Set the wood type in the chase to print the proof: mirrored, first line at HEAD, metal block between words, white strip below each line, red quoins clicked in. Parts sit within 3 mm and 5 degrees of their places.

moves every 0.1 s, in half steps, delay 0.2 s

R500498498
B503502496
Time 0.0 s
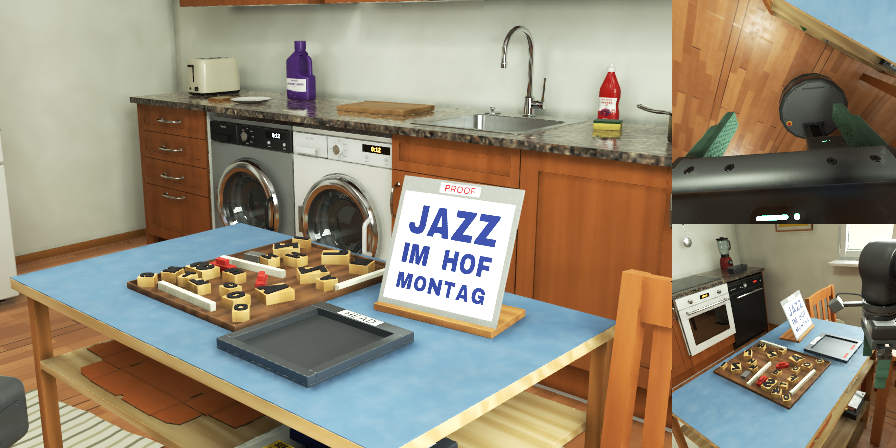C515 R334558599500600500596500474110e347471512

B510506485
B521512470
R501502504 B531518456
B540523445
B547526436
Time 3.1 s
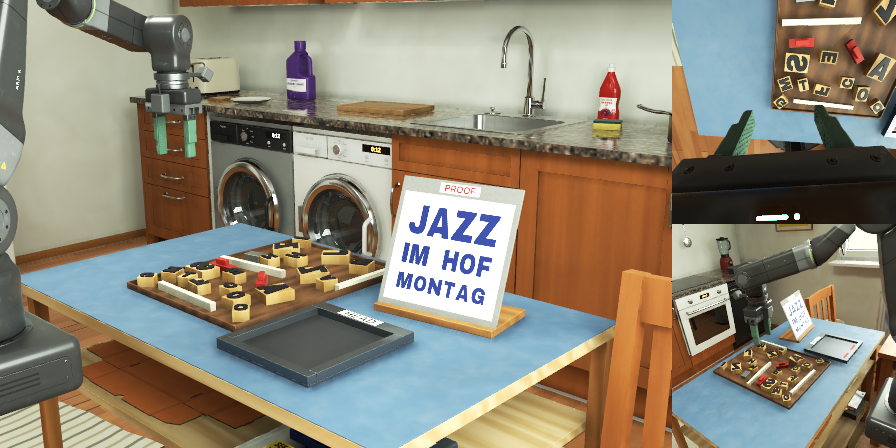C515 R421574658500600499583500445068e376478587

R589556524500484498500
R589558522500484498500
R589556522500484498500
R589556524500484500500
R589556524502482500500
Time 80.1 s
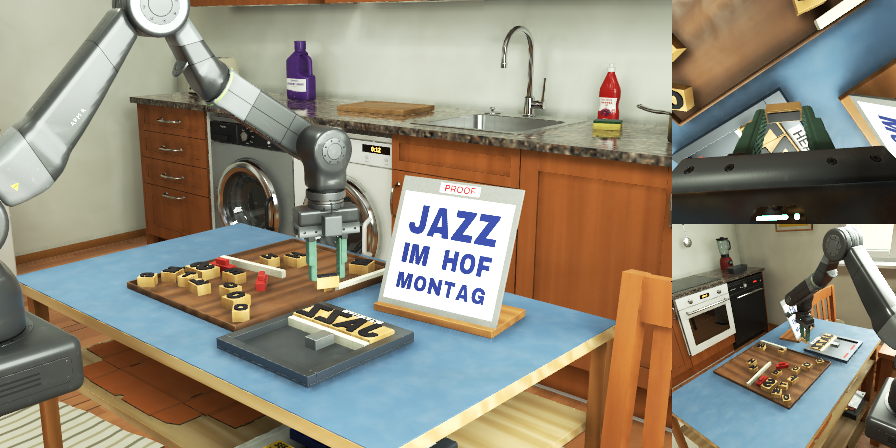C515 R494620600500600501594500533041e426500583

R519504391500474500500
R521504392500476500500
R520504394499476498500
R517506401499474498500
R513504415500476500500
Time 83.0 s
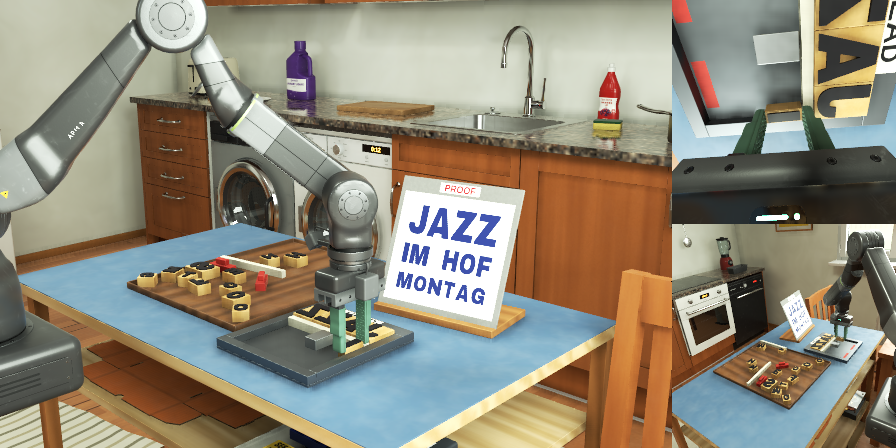C515 R503631550500600500570500571041e440505557

hold
hold
hold
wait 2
R498490500
R498482500
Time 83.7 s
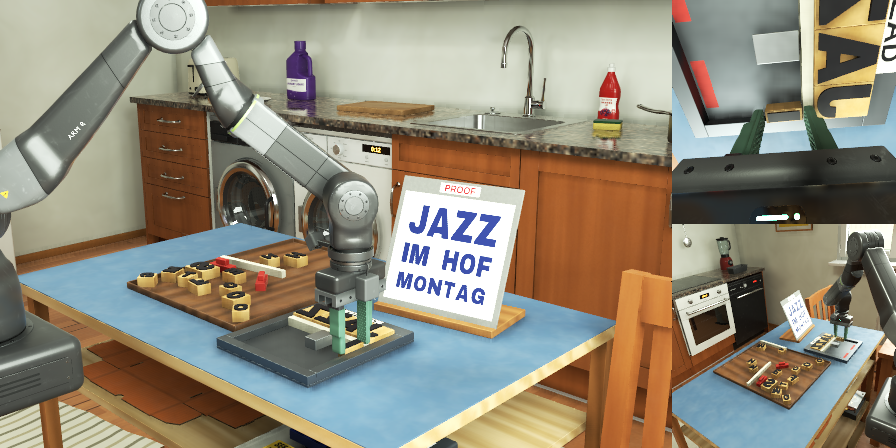C515 R504631550500600500570500571045e440505557

R498472500
R496470501
R493476513500504500500
R489488528500510500505
R481494551500516500500
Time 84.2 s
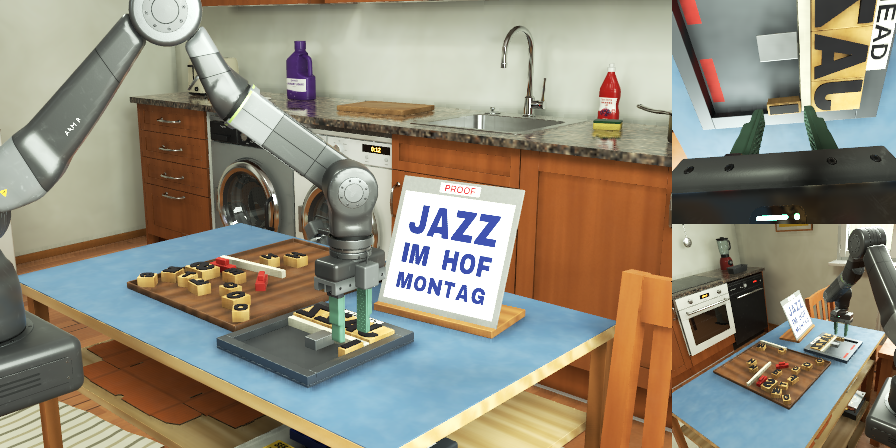C515 R503626550500600500570500571045e438502557

R475494568500520498500
R470490587500524498500
R468490601500526500500
R470490610500526500500
R472492611500524500500
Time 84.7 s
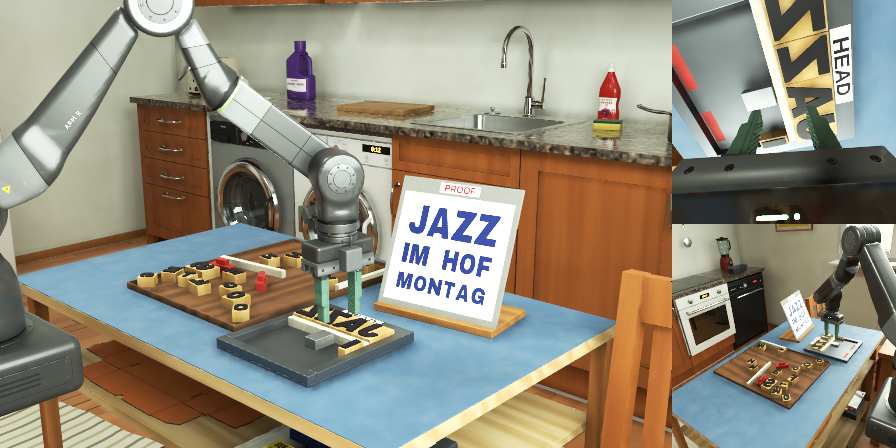C515 R498624568500600500582500557050e433499564

R475492607500524500500
R480492604502526500500
R485494601502526500500
R488496598500524500500
R493496595500524500500
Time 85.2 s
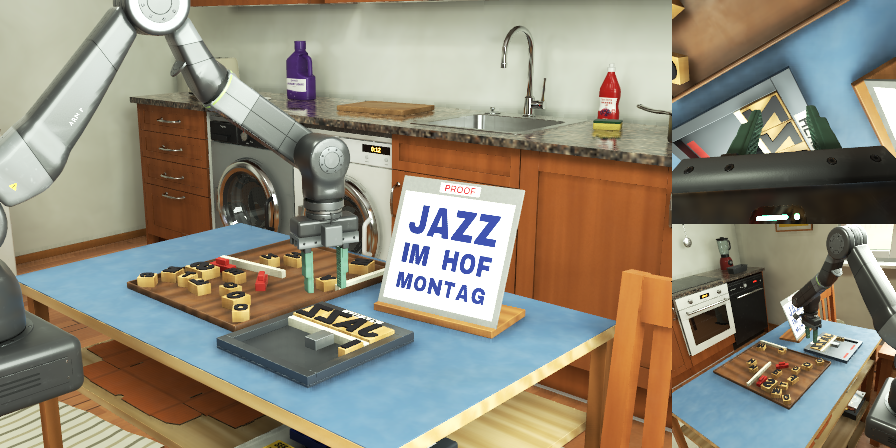C515 R493622594500600500592500539050e427499579

R498496592502526500500
R502498589502526500500
R507500586500524500500
R510500583500524500500
R515502580502526500500
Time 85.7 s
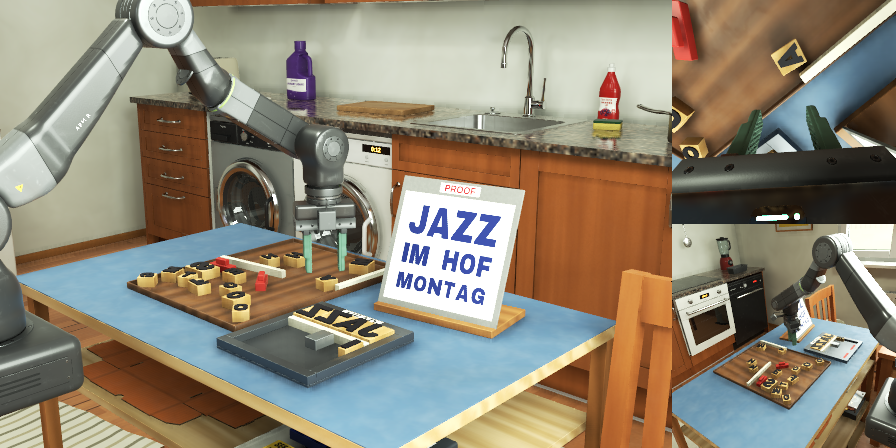C515 R493622622500600500599500514050e426504592

R520502577502526499500
R523504574500524498500
R526504570500524500500
R531506566502526500500
R536506561502526500500
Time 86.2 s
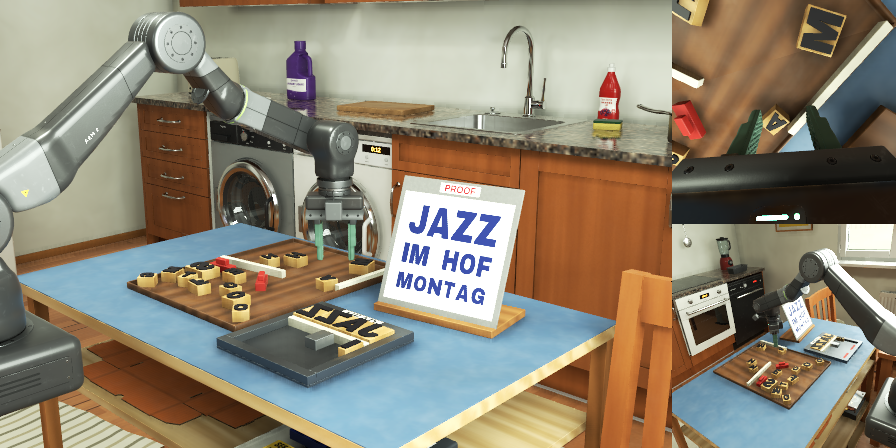C515 R498623643500600500600500491050e428515603

R535506556500524500500
R534506546500522498500
R528504536500522498500
R521500524500518500500
R513500514502512500500
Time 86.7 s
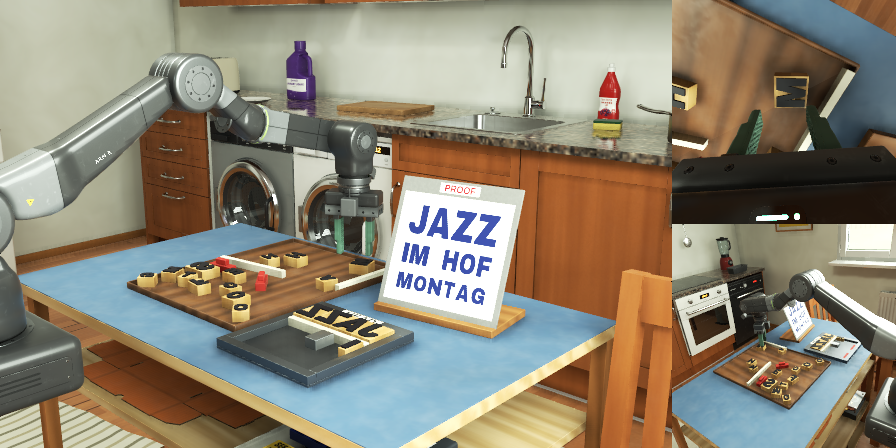C515 R508625658500600500595500469050e433532612

R507500506
R500500500500502498500
hold
hold
hold
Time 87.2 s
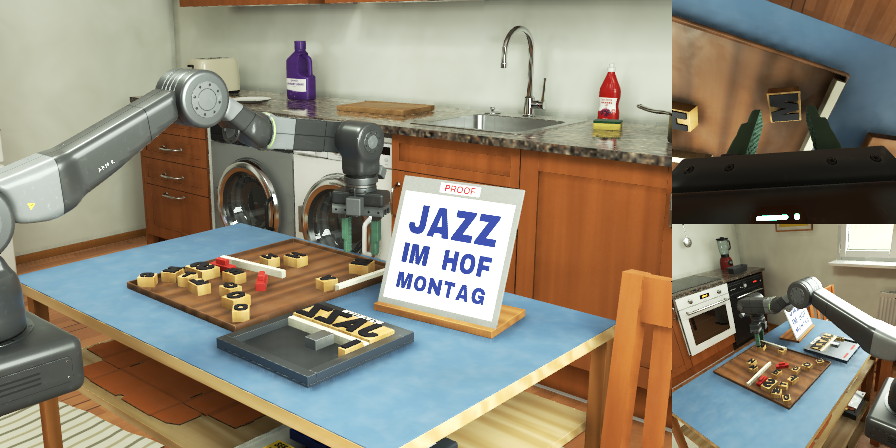C515 R510625661500600500592500461050e435539614

hold
R500498498
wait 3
R499510498
R500520498
R500524498
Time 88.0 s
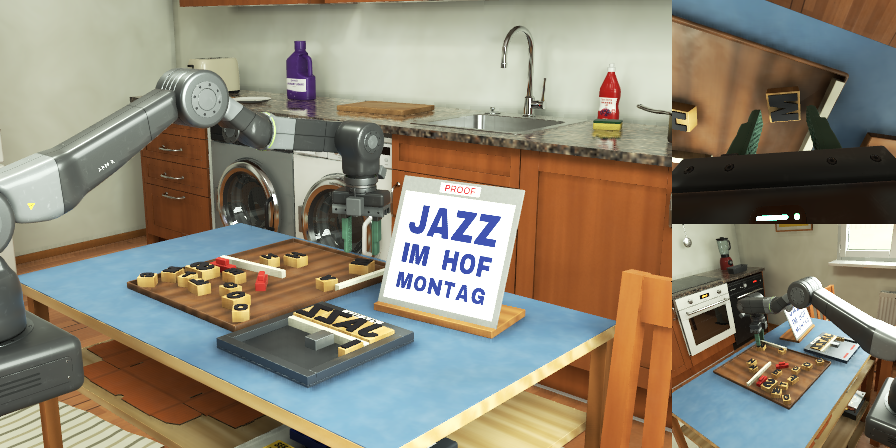C515 R511625660500600500592500461050e435539614

R498520500
R499514498
R499508498
R498504500
hold
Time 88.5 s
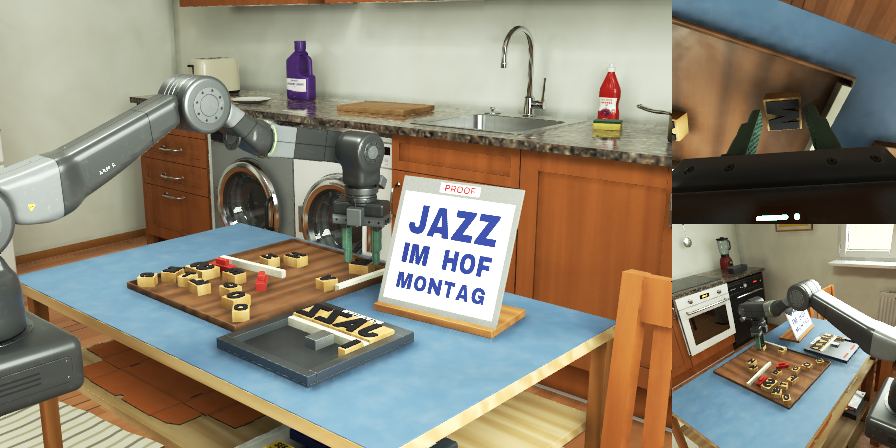C515 R511631660500600500592500461050e436542614

R498498500
R499496498500500500486
hold
hold
hold
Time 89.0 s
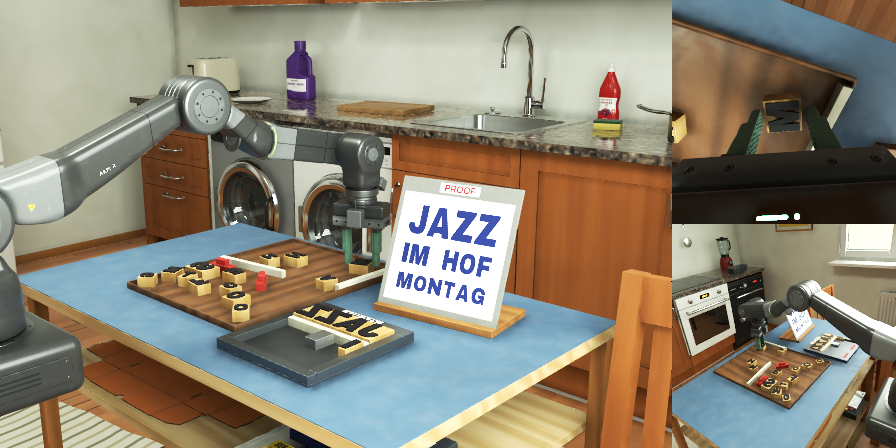C515 R511631660500600500592500461050e436542614

hold
hold
hold
R498492500500500500495
R498484500
R498472500
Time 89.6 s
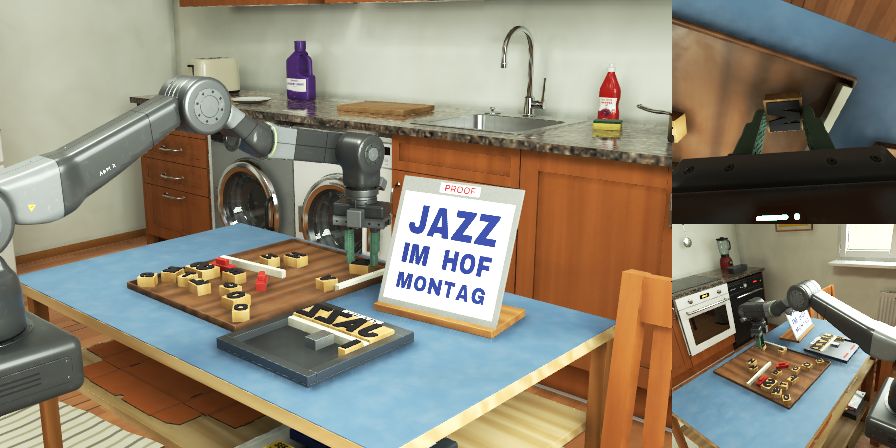C515 R511631660500600500592500461041e436542614

R499466498
R494468492500506500500
R489474487500514500500
R481480477500524500500
R475484469500532500500
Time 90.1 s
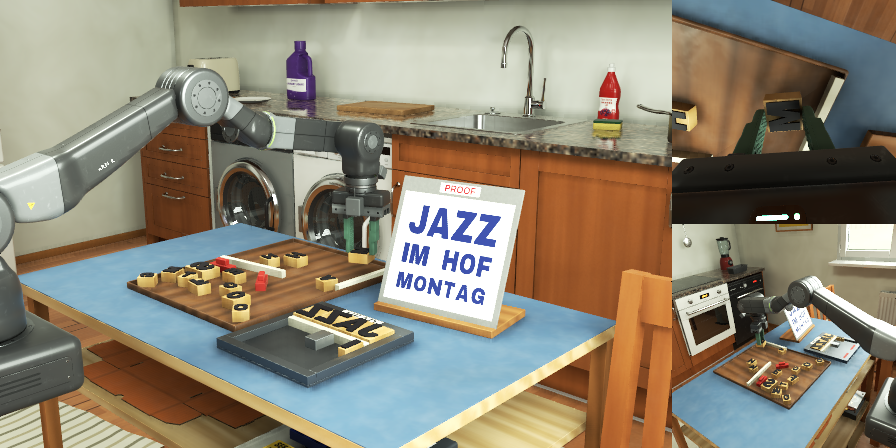C515 R510624659500600500591500458041e435538613

R469488457500536500500
R465490450500538500500
R465490444500538500500
R466490440500538500500
R469490436500538500500
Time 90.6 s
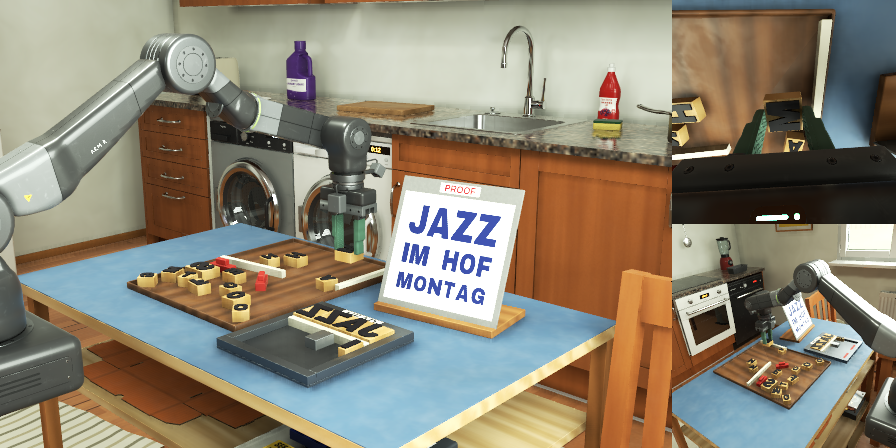C515 R503621649500600500574500433041e431524608

R471492433500538502500
R476492432500538502500
R478494431500538500500
R481494429500538500500
R484496426500538500500
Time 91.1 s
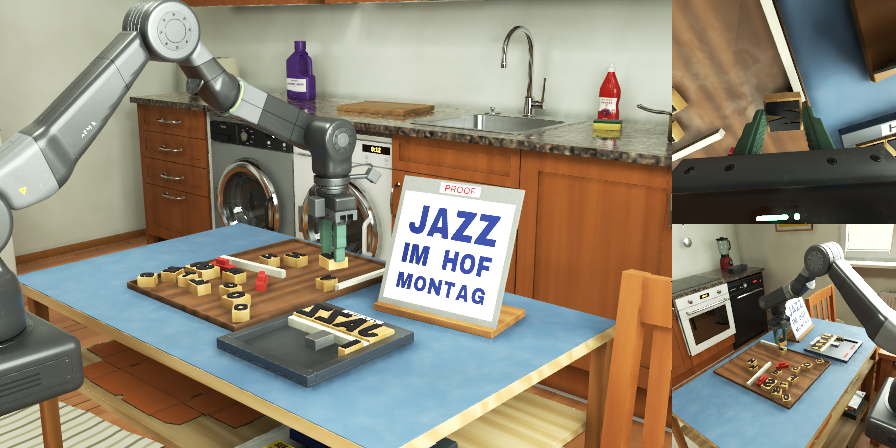C515 R495620632500600500546500411041e426510599

R486498424500538500500
R489498421500538500500
R493498420500538500500
R496500419498538500500
R498502417498538500500
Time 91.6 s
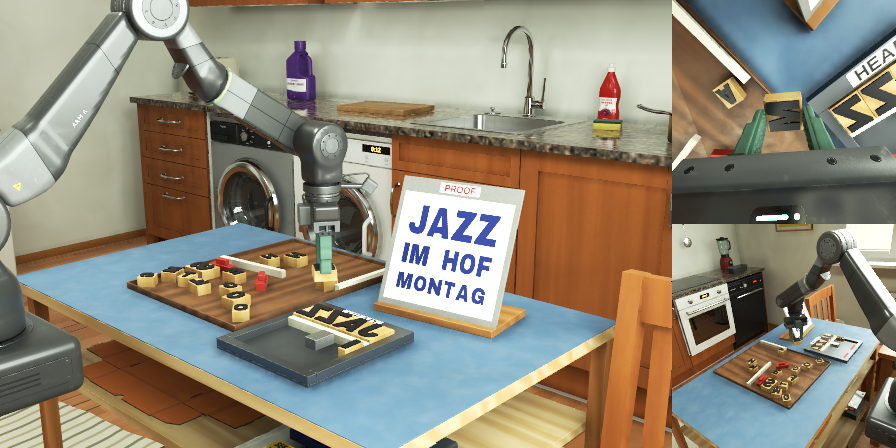C515 R492619612500600501511501401041e425501588

R499502413500538502500
R503502412500538500500
R506504409500538500500
R509506407500538500500
R511506406500538500500
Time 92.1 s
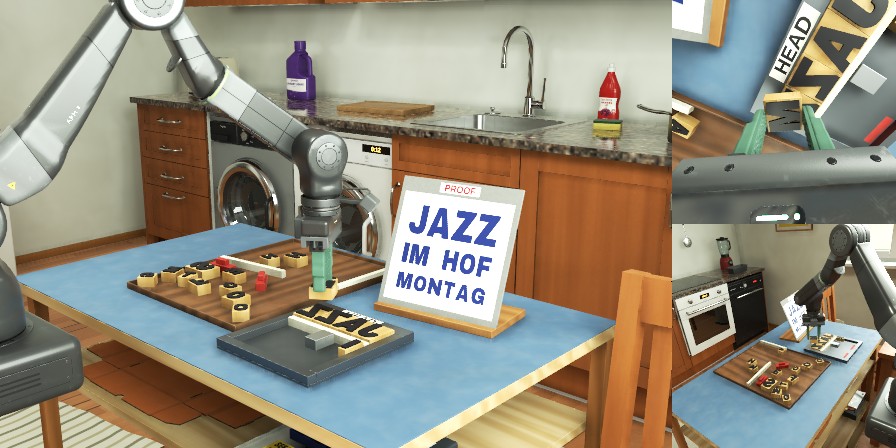C515 R492620589500600500476500403041e426497577

R515504407498538500500
R516504411498538500500
R513504423498536500500
R512504435500534500500
R509502455500526500500
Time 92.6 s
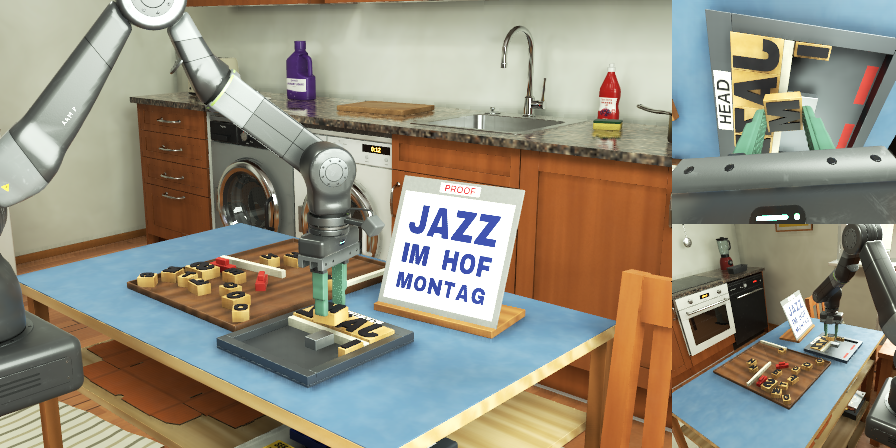C515 R496622565500600500444500417041e430497565

R505500470500518500500
R501498488
hold
hold
hold
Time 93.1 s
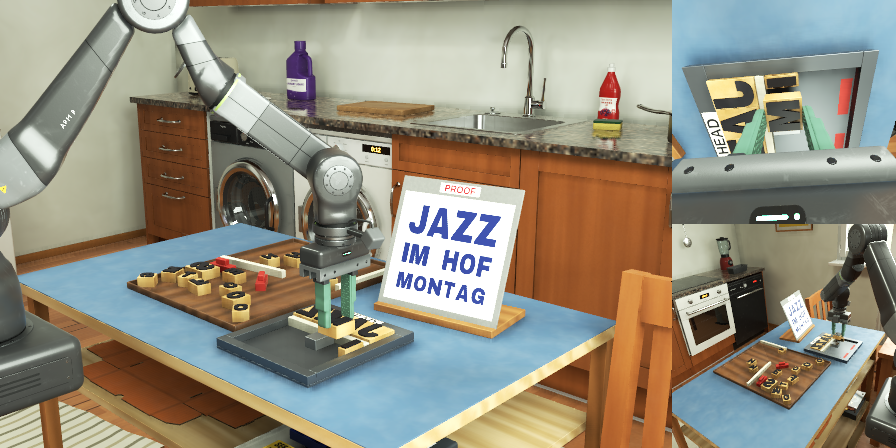C515 R498623556500600500430500428041e433498559

hold
hold
R496498501500502500500
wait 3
R496508499
R496518501
R498526501
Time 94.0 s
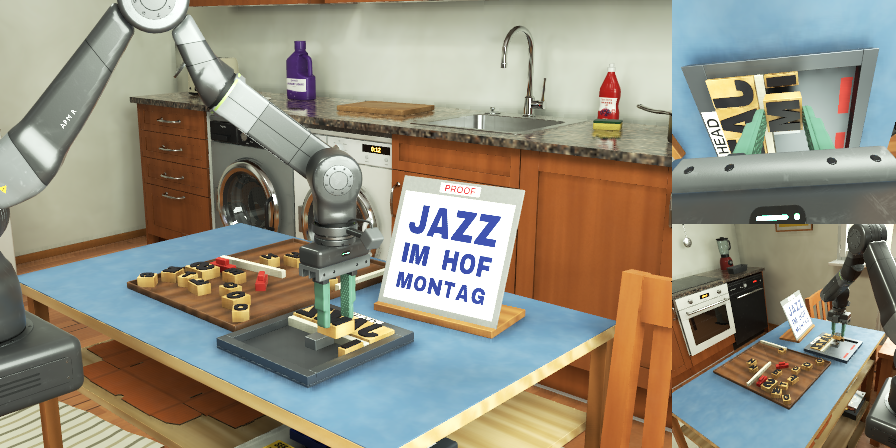C515 R498623556500600500430500429041e433498560

R498526500
R499522498
R501516496500500498500
R501510496
R501506496500500500510
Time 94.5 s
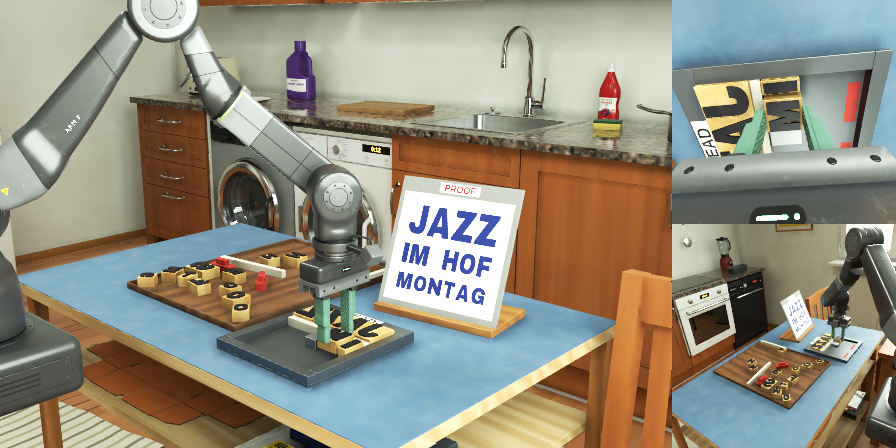C515 R498629556500600500430500429041e436501560

R500502498500500500504
hold
hold
hold
hold
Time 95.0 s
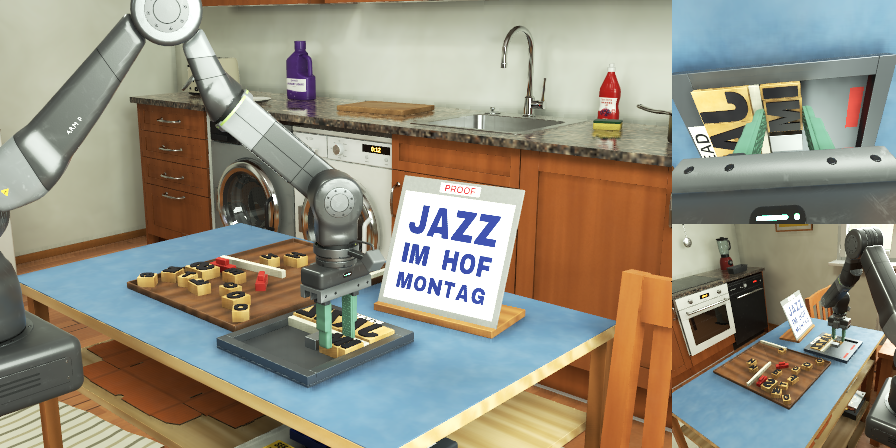C515 R498631555500600500430500429050e437502560

hold
hold
R498490501
R498482501
R498472500
R496470501500498500500
